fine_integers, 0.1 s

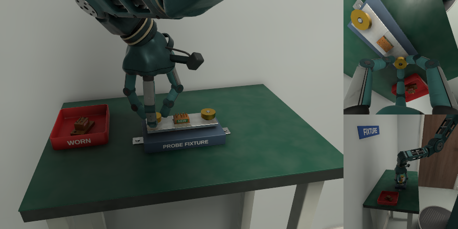R 332 351 59, 0 0 -100, -79 61 0, 28, tips 0 -23 151, 20 11 152, -18 10 151. Base. Camera -102 129 326, 81 34 -48, 37 -93 -4
33238,35135,5915,13830,-28157,22,2815,0,-2343,15093,1973,1139,15166,-1811,1046,15122,0,0,0

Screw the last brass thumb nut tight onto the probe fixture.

33183,35060,5906,20129,-24065,39,3828,0,-2760,15138,2373,1439,15166,-2411,1346,15222,1,0,3
